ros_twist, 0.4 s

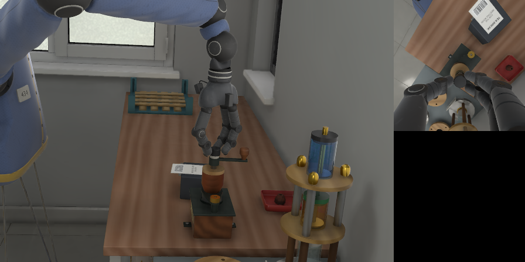R 732 -287 232, 0 0 -100, 76 64 0, 23, tips 0 -24 177, 15 20 178, -15 23 178. Base. Camera 702 -1702 737, -1 95 -31, 100 3 6

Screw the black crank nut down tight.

twist: {linear: {x: 0.001, y: 0.001, z: 0.064}, angular: {x: 0.00, y: 0.00, z: 0.00}}
gripper: {position: 0.064}
thumb: {thumb_x: 0.000, thumb_y: -0.048, thumb_z: 0.000}
index: {index_x: 0.000, index_y: 0.060, index_z: -0.002}
middle: {middle_x: 0.000, middle_y: 0.037, middle_z: 0.000}
cmd_vel: {linear: {x: 0.000, y: 0.000}, angular: {z: 0.000}}
